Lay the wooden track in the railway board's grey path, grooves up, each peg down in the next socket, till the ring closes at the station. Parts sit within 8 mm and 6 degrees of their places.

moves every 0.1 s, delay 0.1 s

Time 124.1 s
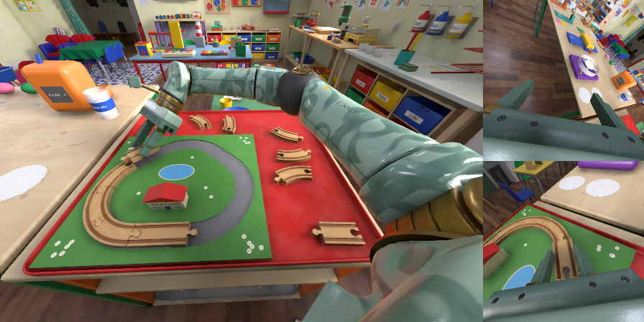C544 R432568331445560442427500569039e530533336 L379511191427550546534468588110e442479234 E460545

R501499500
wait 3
R501501500
R502503500501500500500
R501505499
R501505499
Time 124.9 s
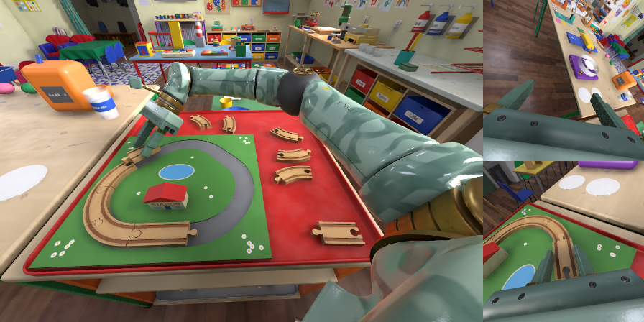C544 R432569331445561442427500569039e530533337 L379511191427550546534468588110e442479234 E460545

R500506500
R501506500
R501506499
R500505499
R500503500
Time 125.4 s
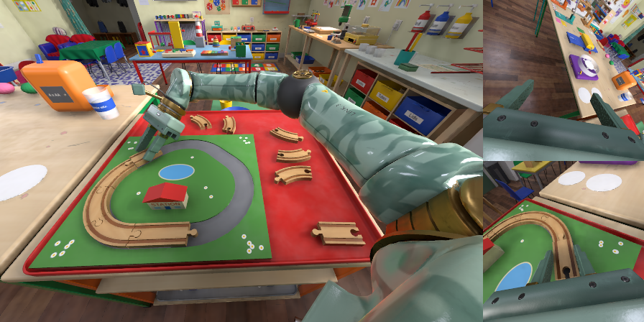C544 R432572331445561443427500569039e530535337 L379511191427550546534468588110e442479234 E460545

hold
hold
hold
R501500499500500500514
hold
hold
